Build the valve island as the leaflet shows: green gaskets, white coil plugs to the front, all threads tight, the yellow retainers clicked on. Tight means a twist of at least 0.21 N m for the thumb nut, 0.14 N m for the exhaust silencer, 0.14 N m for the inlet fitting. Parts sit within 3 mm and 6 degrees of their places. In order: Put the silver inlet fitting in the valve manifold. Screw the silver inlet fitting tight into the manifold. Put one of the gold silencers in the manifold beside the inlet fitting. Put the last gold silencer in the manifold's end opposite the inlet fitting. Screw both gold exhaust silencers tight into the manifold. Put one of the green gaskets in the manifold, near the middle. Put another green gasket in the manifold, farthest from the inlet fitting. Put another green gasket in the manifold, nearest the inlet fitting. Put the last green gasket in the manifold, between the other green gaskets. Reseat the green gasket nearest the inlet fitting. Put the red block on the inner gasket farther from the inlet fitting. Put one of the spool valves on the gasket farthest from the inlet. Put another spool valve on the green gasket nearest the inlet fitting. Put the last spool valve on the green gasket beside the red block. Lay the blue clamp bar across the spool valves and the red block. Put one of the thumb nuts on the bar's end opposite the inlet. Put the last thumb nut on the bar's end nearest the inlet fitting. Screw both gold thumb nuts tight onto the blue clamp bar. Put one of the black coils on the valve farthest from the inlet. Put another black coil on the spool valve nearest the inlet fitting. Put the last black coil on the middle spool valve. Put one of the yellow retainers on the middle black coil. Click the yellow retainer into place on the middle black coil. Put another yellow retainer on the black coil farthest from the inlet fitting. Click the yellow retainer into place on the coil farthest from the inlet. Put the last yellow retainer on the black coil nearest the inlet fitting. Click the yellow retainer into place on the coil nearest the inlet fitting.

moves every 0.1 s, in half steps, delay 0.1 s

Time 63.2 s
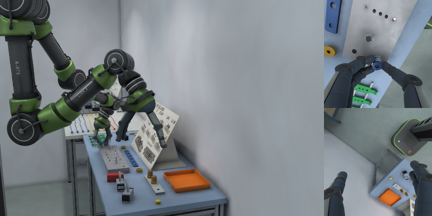C512 R485580497500600500412500547126t500425646i512574647m488574647e398573507 L416653717500600501412500452011t500514644i512485647m488487646e392557658

L498496496498554501500t500474485i500526487
L499496494499538503500m500523489
Li500530485m500515493
Lm500510495
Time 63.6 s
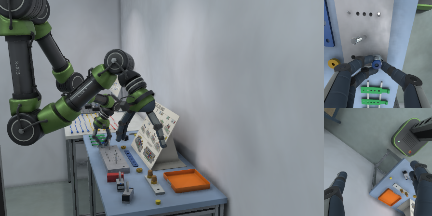C512 R485580498500600500412500547126t500425646i512574647m488574647e398573507 L416653718500600501403500477005t500512643i512483647m488498643e391559654

L500498491498502501500i500531484m500504498
L500498491498502501500m500501500
hold
L498496496500500500500i500532483
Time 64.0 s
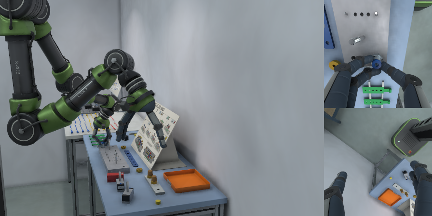C512 R485580498500600500412500547126t500425646i512574647m488574647e398573507 L416652718500600501402500479003t500512643i512482647m488500642e391559654

hold
hold
Lt500475486i500534482m500501500
L499498498500500500500
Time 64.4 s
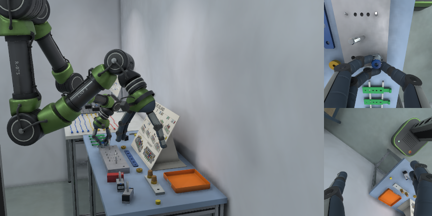C512 R485580497500600500412500547126t500425646i512574647m488574647e398573507 L416652718501600501402501479003t500511643i512482647m488500642e391559654

hold
hold
Li500535481m500500501
L499498498500500500500
hold
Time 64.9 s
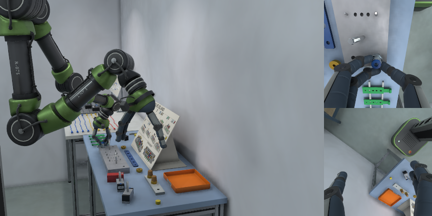C512 R485580497500600500412500547126t500425646i512574647m488574647e398573507 L415653718502600501402502479003t500511643i512482648m488499643e391559654

hold
hold
hold
L502498495500500504500t500486494i500521491
L503498492t500499499i500502499
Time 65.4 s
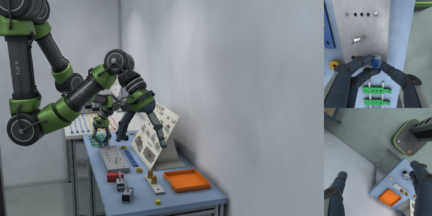C512 R485580497500600500412500547126t500425646i512574647m488574647e398573507 L415653718502600501402502478003t500511643i512482648m488499643e391559654

L504498489500498504500t500501500i500499500m500499500
L502498490499492503500t500502500i500497500m500497500
L502498490499460503500t500502499i500495500m500495500
L502498490498422501500t500505500i500495500m500487502
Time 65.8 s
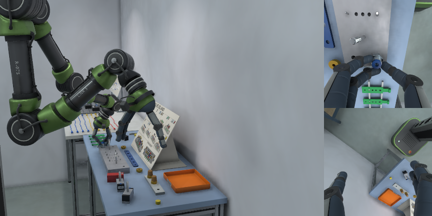C512 R485580498500600500412500547126t500425646i512574647m488574647e398573507 L416652718500600501404500472008t500515644i512480648m488499642e392559655

L502498490500394500500t500508501i500498499m500480504
L502498490499384498500t500509502i500501499m500476505
L504498491499382498500t500504502m500475505
L502496495499380498500t500500501m500487502
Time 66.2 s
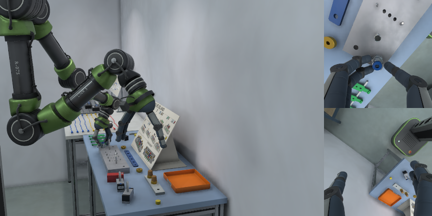C512 R485580497500600500412500547126t500425646i512574647m488574647e398573507 L417653717500600501441501419028t500523645i512478647m488477646e392554663

L500496496497380499500m500500501
L499496498499382498500t500499500m500506500
L499498498499382498500
L498498496499390498500
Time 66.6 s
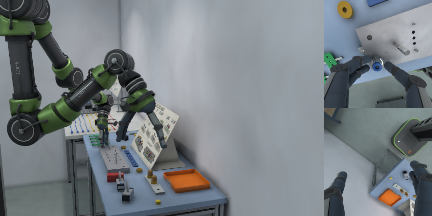C512 R485580497500600500412500547126t500425646i512574647m488574647e398573507 L417653716499600501509501400026t500522645i512479647m488478647e387556663

L499496498499422498500
L498496496499460498500
L501498497
hold
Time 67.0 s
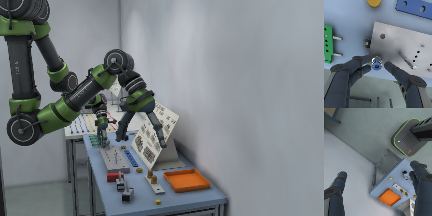C512 R485580497500600500412500547126t500425646i512574647m488574647e398573507 L417652716499600500542500409026t500522645i512479647m488479647e383559659

hold
Lt500496500i500504500m500505500
L497498499502502499500t500495500i500505500m500506500
Li500505500
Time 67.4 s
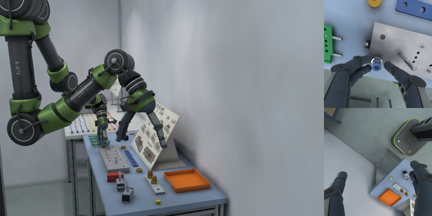C512 R485580497500600500412500547126t500425646i512574647m488574647e398573507 L417652716500600500542500409020t500519645i512481647m488482647e383559659

Lt500495500i500505500m500506500
L498498496500502500500t500495500i500505500m500506500
L498498496500506500500t500498500i500505500m500506500
L498498496500522500500t500501500i500505500m500501499
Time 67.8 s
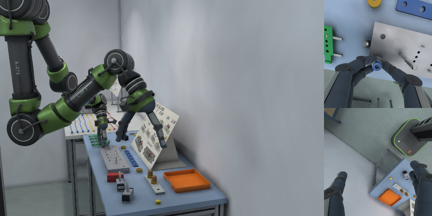C512 R485580497500600500412500547126t500425646i512574647m488574647e398573507 L417652716500600500541500409013t500515646i512486647m488486648e383559659

L499500498500540500500t500489495i500509496m500510495
L498500496500556500500t500478489i500516492m500517492
L498498496500562500500t500473485i500521489m500521490
L499498498500566500500t500472485i500523489m500522490
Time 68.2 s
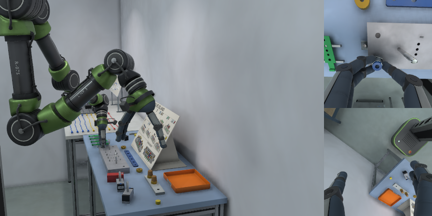C512 R485580497500600500412500547126t500425646i512574647m488574647e398573507 L416653716500600501514501401010t500514644i512485647m488488646e386556662

L501496497500564500500t500472484i500525487m500522489
L501496497500552500500i500526487
L504496498500538500500i500527486m500520490
L499498498500494500500i500529486
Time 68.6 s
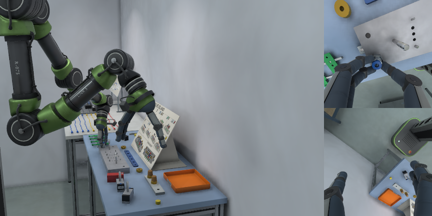C512 R485580497500600500412500547126t500425646i512574647m488574647e398573507 L416653716499600501482501402009t500513644i512484647m488490646e388555664

L501498497
hold
hold
hold
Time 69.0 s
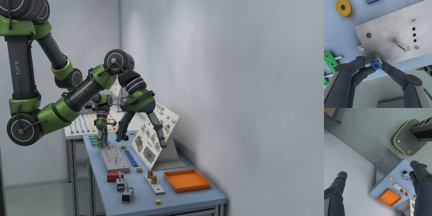C512 R485580497500600500412500547126t500425646i512574647m488574647e398573507 L416653716499600502490501401008t500513644i512484647m488490646e388555663

L501498497499520498500
L499498498499540498500
L500498500499556498500
L502498499498560501500t500474486i500530485m500518491
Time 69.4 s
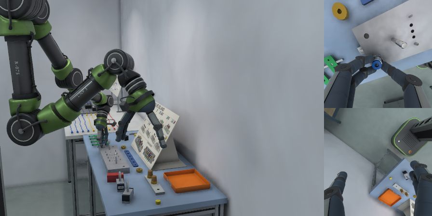C512 R485580497500600500412500547126t500425646i512574647m488574647e398573507 L415653716500600502472502404008t500513644i512483647m488492646e389555664

L503498501498560501500
L503498501500558500500
L504498500499542498500t500477488
Lt500478489i500530485m500504498
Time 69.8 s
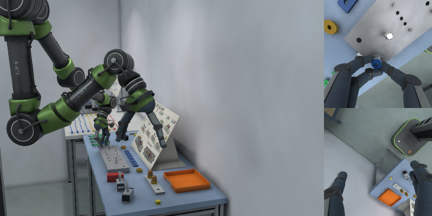C512 R485580497500600500412500547126t500425646i512574647m488574647e398573507 L415653717500600502443502418000t500511643i512482648m488504639e391554663

Lt500480490m500503498
hold
Lt500481491i500529486m500502499
L499498498500500500500
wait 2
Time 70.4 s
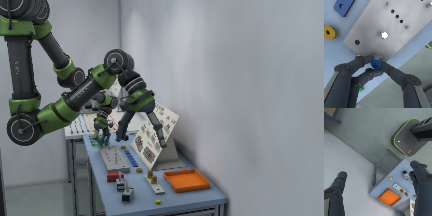C512 R485580497500600500412500547126t500425646i512574647m488574647e398573507 L415653717500600501441501419000t500511643i512483648m488505639e391554663

hold
L499498498500500500500
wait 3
Li500530485
hold
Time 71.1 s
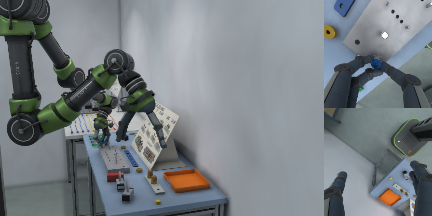C512 R485580497500600500412500547126t500425646i512574647m488574647e398573507 L415653717501600501442501419001t500511644i512483648m488505639e391554663

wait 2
Lt500482492m500503498
Lt500490496i500518493m500502499
L502498499500502500500t500499500i500502500m500499500
L504496498t500502500i500499500m500498500
Lt500503500i500497500m500496501
L502498499500502500500t500503500i500496500
Lt500507500i500494499m500485503
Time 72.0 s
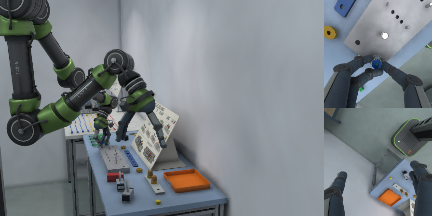C512 R485580497500600500412500547126t500425646i512574647m488574647e398573507 L415653717500600501441501419006t500515644i512480648m488504639e391554663

L501498497t500514501i500493499m500475506
Lt500510501i500495499m500468508
Li500498500m500462508
Lm500480504
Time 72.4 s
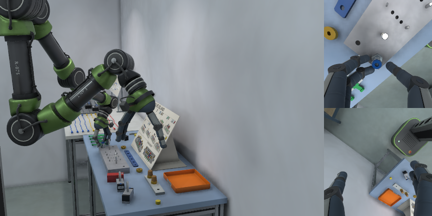C512 R485580497500600500412500547126t500425646i512574647m488574647e398573507 L416653717500600501440501420034t500526645i512474647m488475646e391554663

L499494498502500499500m500497501
L497486499504500498500m500506500
L496474497511500495500
L496462497520500490500
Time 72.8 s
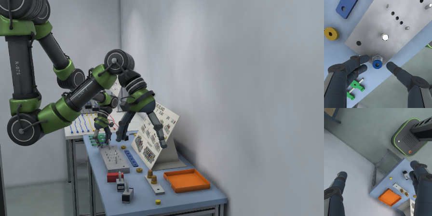C512 R485580497500600500412500547126t500425646i512574647m488574647e398573507 L416651717502600503440504420036t500526645i512474647m488472647e390557660

L499452489530502488500m500502500
L504442485535508485500
L513440471534522488500i500500499
L525450456528540493500
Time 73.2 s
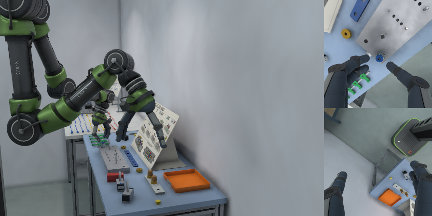C512 R485580497500600500412500547126t500425646i512574647m488574647e398573507 L417642716510597521438523425035t500526645i512474647m488474647e382567642

L543466438521562503500
L559484421515582513500
L570492412508596521500
L573496405501604524500
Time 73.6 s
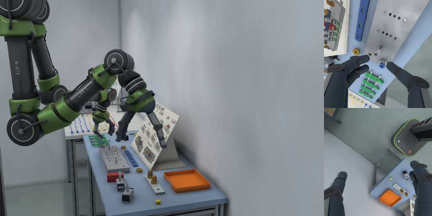C512 R485580497500600500412500547126t500425646i512574647m488574647e398573507 L426638703516595525411525461035t500526645i512474646m488474647e379571629

L574498403497606526500
L576498402497608526500
L576498402496608524500
L576496402495608522500
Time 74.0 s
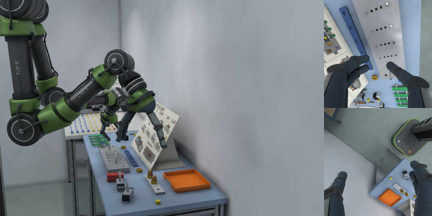C512 R485580497500600500412500547126t500425646i512574647m488574647e398573507 L439637686513598514403510524035t500526645i512474646m488474647e379571623

L576498402495608521500
L576498402495610521500
L576498402496610518500
L575498400496610515500
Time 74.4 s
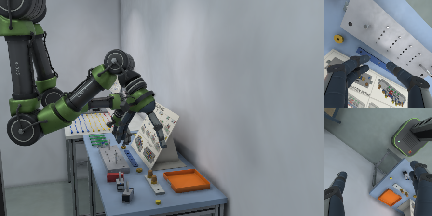C512 R485580497500600500412500547126t500425646i512574647m488574647e398573507 L451637671507600505432501573035t500526645i512474646m488474647e380571620

L575498400496610511500
L573498401496610506500
L573498401497610504500
L574498403498610501500
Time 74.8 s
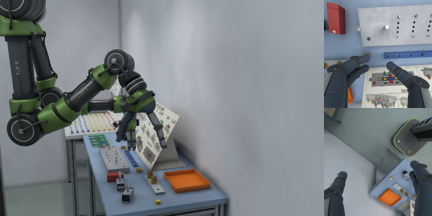C512 R485580497500600500412500547126t500425646i512574647m488574647e398573507 L465637651501600501500499600035t500526645i512474646m488474647e380572616

L576498402498610501500
L576498402497608499500
L573502405498604496500
L565512416498594496500
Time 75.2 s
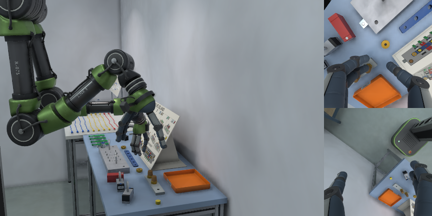C512 R485580497500600500412500547126t500425646i512574647m488574647e398573507 L478637633499600500561500579035t500526645i512474646m488474647e382571614

L553524431498576496500
L538536450496556497500
L522540469496534497500
L510536484497518499500
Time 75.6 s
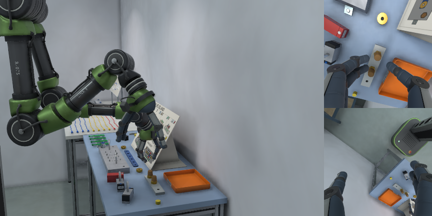C512 R485580497500600500412500547126t500425646i512574647m488574647e398573507 L486643623500600500587500550035t500526645i512474646m488474647e386571613

L504522494
L500510500
hold
hold
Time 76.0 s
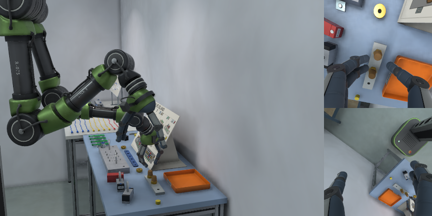C512 R485580497500600500412500547126t500425646i512574647m488574647e398573507 L487646622500600500588500547035t500526645i512474646m488474647e387570613

hold
L498510501
L499524503
L499540503502498499500
L499548503
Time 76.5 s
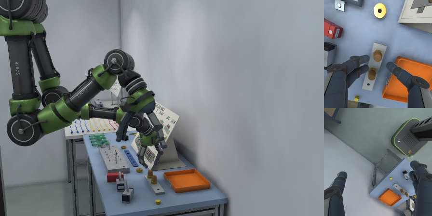C512 R485580497500600500412500547126t500425646i512574647m488574647e398573507 L487648623500600500588500547035t500526645i512474646m488474647e388570613

L498546501
L500538500
L498522501
hold
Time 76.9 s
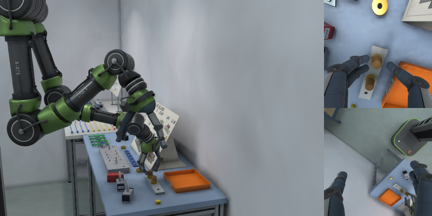C512 R485580497500600500412500547126t500425646i512574647m488574647e398573507 L487656623500600500588500548035t500526645i512474646m488474647e391570613

hold
hold
hold
Lt500496500i500504500m500505500
hold
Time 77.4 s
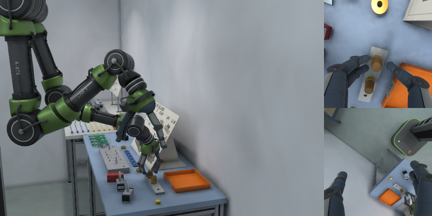C512 R485580497500600500412500547126t500425646i512574647m488574647e398573507 L487657623500600500588500548035t500526645i512474646m488474647e390570613

Lt500496500i500504500m500505500
Lt500496500i500504500m500505500
Lt500496500i500504500m500505500
Lt500496500i500504500m500505500
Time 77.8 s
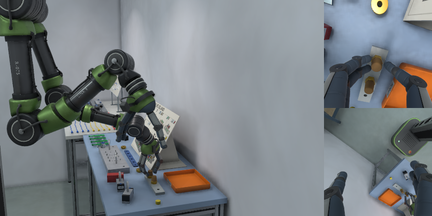C512 R485580497500600500412500547126t500425646i512574647m488574647e398573507 L487657623500600500588500548024t500521645i512479646m488480647e390570613

Lt500496500i500504500m500505500
Lt500496501i500504501m500506500
Lt500496500i500504500m500503499
Lt500501500i500505500m500500499
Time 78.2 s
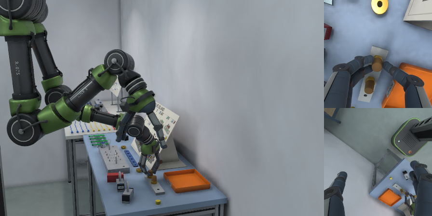C512 R485580497500600500412500547126t500425646i512574647m488574647e398573507 L487657623500600500588500548016t500517646i512484647m488484647e390570613

Lt500498499i500501499m500502499
Lt500493498i500504499m500506499
Lt500489496i500506497m500509497
Lt500489496m500509497
